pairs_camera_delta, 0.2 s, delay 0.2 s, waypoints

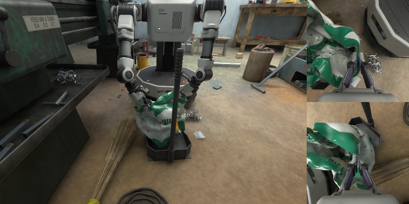R -28 37 816, 50 76 42, -60 65 -46, 1. L 167 -49 948, -44 44 78, 57 -53 62, 2. Camera 733, 0 -86 -52

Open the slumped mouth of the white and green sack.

R: position x=+0 y=+0 z=+0 rotation rx=+0.0 ry=+0.0 rz=+0.0 grip=-1 | L: position x=+1 y=-1 z=-1 rotation rx=-0.1 ry=+0.0 rz=+0.3 grip=-2
